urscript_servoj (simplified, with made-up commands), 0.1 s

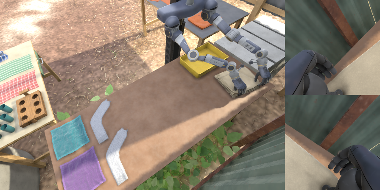R joints -8 74 -57 25 30 -46 38, 770 -1 860, 16 5 -99, 99 2 16, 34, tips 15 22 124, 21 71 125, 4 71 125, -12 72 121, -27 73 110. L joints 10 74 -38 17 54 -44 -22, 796 197 862, 14 -9 -99, -95 26 -16, 33, tips 15 -23 124, 21 -71 125, 4 -71 125, -13 -71 122, -28 -73 109. Torso joints 520. Base. Camera 1015 -960 1959, -50 20 -84, 50 86 -9
right: servoj([-0.1386, 1.2893, -1.0026, 0.4292, 0.5215, -0.8110, 0.6679])
right: rq_move(164)
right: set_thumb([0.015, 0.022, 0.124])
right: set_index([0.021, 0.071, 0.125])
right: set_middle([0.004, 0.071, 0.125])
right: set_ring([-0.012, 0.072, 0.121])
right: set_little([-0.027, 0.073, 0.110])
left: servoj([0.1768, 1.2945, -0.6554, 0.3011, 0.9510, -0.7738, -0.3917])
left: rq_move(166)
left: set_thumb([0.015, -0.023, 0.124])
left: set_index([0.021, -0.071, 0.125])
left: set_middle([0.004, -0.071, 0.125])
left: set_ring([-0.013, -0.071, 0.122])
left: set_little([-0.028, -0.073, 0.109])
set_torso([0.520])
set_base([0.000, 0.000, 0.0000])

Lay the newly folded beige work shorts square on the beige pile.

right: servoj([-0.1250, 1.2952, -1.0002, 0.4668, 0.5174, -0.8428, 0.6731])
right: rq_move(159)
right: set_thumb([0.015, 0.021, 0.124])
right: set_index([0.021, 0.072, 0.125])
right: set_middle([0.004, 0.073, 0.125])
right: set_ring([-0.012, 0.073, 0.121])
right: set_little([-0.027, 0.075, 0.110])
left: servoj([0.1933, 1.2929, -0.6629, 0.3454, 0.9363, -0.8015, -0.3611])
left: rq_move(159)
left: set_thumb([0.015, -0.022, 0.124])
left: set_index([0.021, -0.072, 0.125])
left: set_middle([0.004, -0.072, 0.125])
left: set_ring([-0.013, -0.073, 0.122])
left: set_little([-0.028, -0.075, 0.109])
set_base([0.000, 0.000, 0.0001])
